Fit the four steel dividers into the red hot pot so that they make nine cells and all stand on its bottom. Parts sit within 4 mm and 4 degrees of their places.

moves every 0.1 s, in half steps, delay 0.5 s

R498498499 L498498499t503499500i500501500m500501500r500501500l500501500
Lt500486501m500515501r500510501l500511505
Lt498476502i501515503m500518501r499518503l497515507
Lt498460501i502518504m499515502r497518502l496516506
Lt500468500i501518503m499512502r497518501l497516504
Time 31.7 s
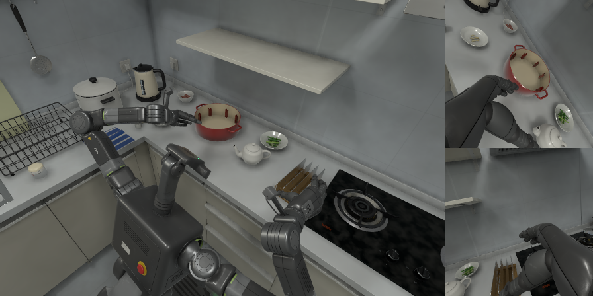C541 R560641364505551586590461518096t515488623i521606624m504606625r487607622l472604602e559692282 L473659475588544519538462415096t515512623i521394624m504394625r487393622l472396602e365647448

Li500518501m500512501r499518499l499516503
Li499518500m500513500r501517498l501516501
Li499518498m500513499r502517497l503515500
Li499514497m500513498r502516495l505514499
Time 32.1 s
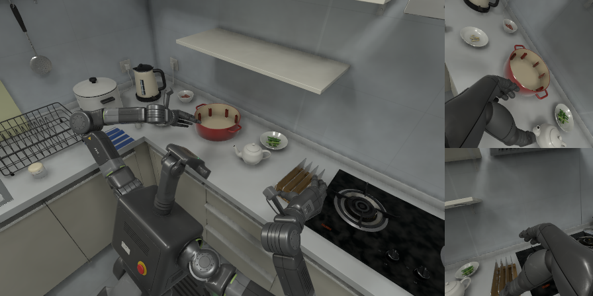C541 R560641364505551586590461518096t515488623i521606624m504606625r487607622l472604602e559692282 L473659475588544519538462415062t514486626i522408627m504411627r486410624l469411609e365647448

Li499510498m501513498r502516494l505514497
Lr502515493l505513496
Lm500505499r502514492l505513495
Lr502513491l505512494
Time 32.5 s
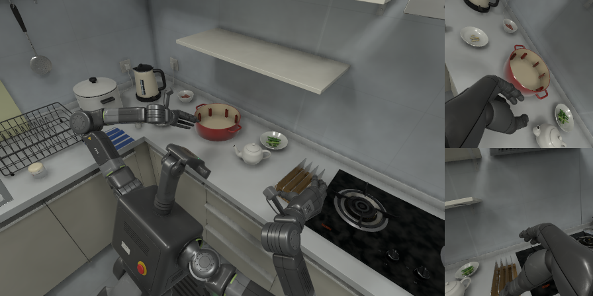C541 R560641364505551586590461518096t515488623i521606624m504606625r487607622l472604602e559692282 L473659475587544519538462415023t515467625i522431628m503427628r486433622l469432611e365647448

Lr502512490l505512493
Lr502511489l505511492
Lr501510489l505511491
L496496499r501509488l504509491
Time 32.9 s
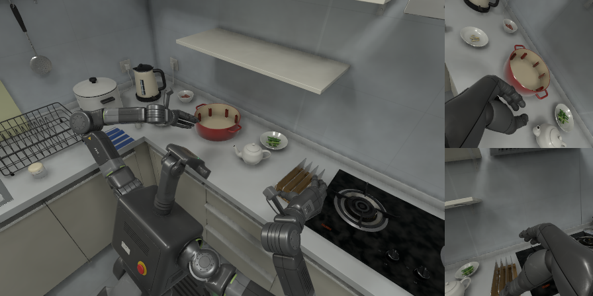C541 R560641364505551586590461518096t515488623i521606624m504606625r487607622l472604602e559692282 L473659475587544519538462415011t515466625i521441626m504439626r488451615l475448608e365647448

Lr501508488l504506493
Lr501506489l503503494
Lr500503491l503502495
Lr500501493l503501496
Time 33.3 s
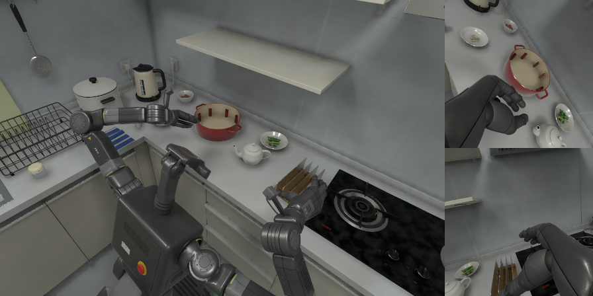C541 R560641364505551586590461518096t515488623i521606624m504606625r487607622l472604602e559692282 L473659475587544519538462415011t515466625i521441626m504440625r491467601l480463599e365647448

Lr500500494l503500496
R496496499 L497498498r500499494l503500496
R495488497e500494500 L495490497r500499495l502500496e496488492
R493478495501500498500e497482498 L493478495501500498500r499499495l502500496e491470481
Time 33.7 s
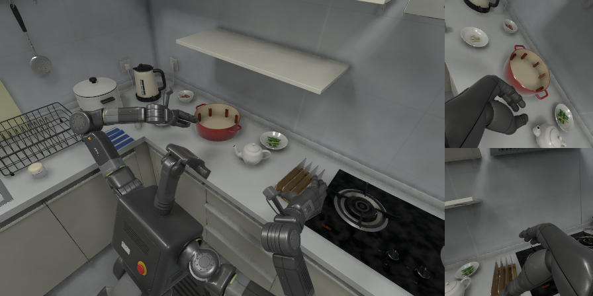C541 R560641364505551586590461518096t515488623i521606624m504606625r487607622l472604602e559692282 L472658475587544519538462415011t515466625i521441626m504440625r492476587l482472589e365647448

R492464494e489470487 L493462495r499499495l502500496e490450473
R492456494501500498500e484458481 L495454494r499498495l503499496e491436471
R493448495e486450482 L495448497r500498496l503499496e492426470
R497442498e492446494 L497442498501500498500r500498496l502499496e493422468
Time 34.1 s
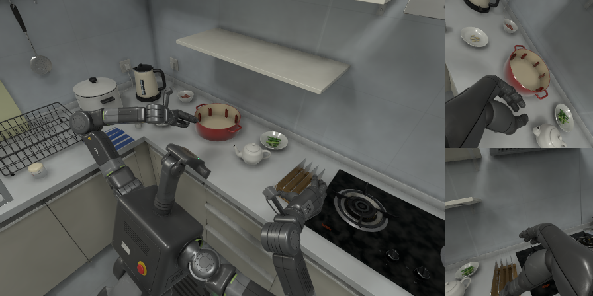C541 R560640364505551586590461518096t515488623i521606624m504606625r487607622l472604602e560692282 L472658474587544519538462415011t515466625i521441626m504440625r492476579l482473583e365647448

R497440500e496444499 L497440500r499498496l502499495e495422469
R497442500500500500500e492446494 L497444500r499498496l502499495e497426473
R498448499e486448485 L497450500r499497496l502499495e498430479
R498452499e484450481 L498452499r499497496l501499495e499432480
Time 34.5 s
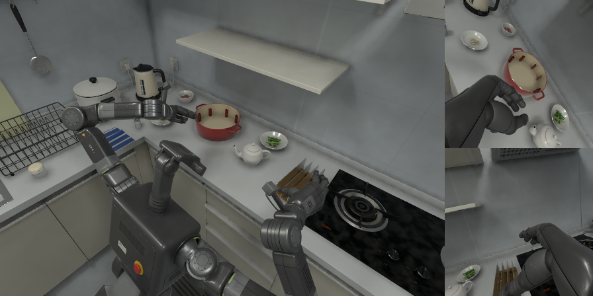C541 R559632363505550587590460518096t515488623i521606624m504606625r487607622l472604602e558684280 L471649473588543520537463415011t515466625i521441626m504440625r492474572l482473578e362635442

R499456502e482452480 L498454499r499497497l501499495e500434483
R499454502e486450482 L497456500r499497497l501498496e500434483
R499452502e488450486 L499454502r499497497l501498496e500434483
R499450502e490450490 L499452502r500496497l501498496e503434482
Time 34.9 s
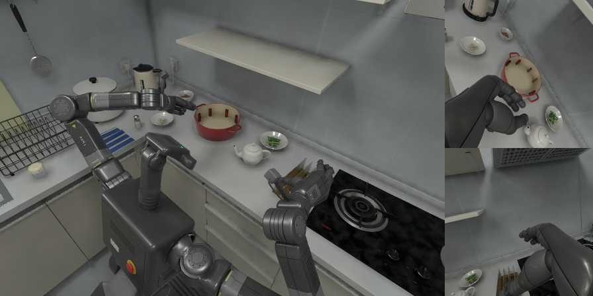C541 R559622363505550587590460518096t515488623i521606624m504606625r487607622l472604602e557675279 L471639473588543520537463415011t515466625i521441626m504440625r491471567l482472572e362623438

R500454503e489452487 L499456502r500496497l501498496e503438485
R500454503e490452490 L499454502l501498496e503440485
R499456502e490454490 L500456503l500498496e504442488
R500456503e492454494 L500456503499500502500l500498496e504442488
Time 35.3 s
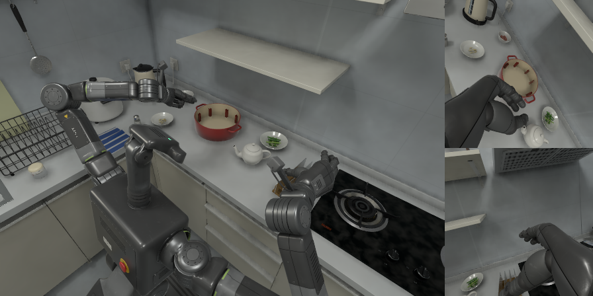C541 R559613363505550587590460518096t515488623i521606624m504606625r487607622l472604602e554666276 L471630473588543520537463415011t515466625i521441626m504440625r491467562l481471567e361610434

R500456503e493454495 L500458503l500498497e504442488
R500456503e495454497 L500458503l500497497e504444488
R500458503e495456497 L500458503l500497497e503446490
R500456503e494456498 L500458503l500497497e503446490
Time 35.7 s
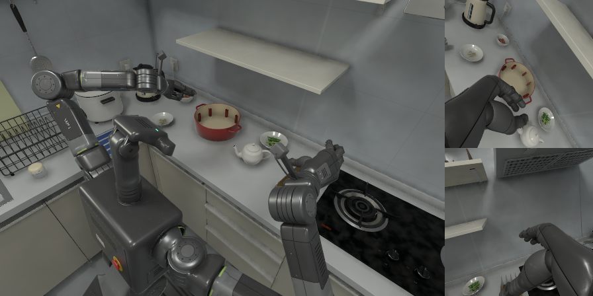C541 R559604363505550587590460518096t515488623i521606624m504606625r487607622l472604602e552656274 L471621473588543520537463415011t515466625i521441626m504440625r491462558l481468562e362598431

R501454506499500502500e497454500 L499458504l499498498e503444490
R501454506e497452500 L499456504e505444489
R502458504e496456499 L500456503l500499499e505444489
R502462504e493458490 L500462503e506446492
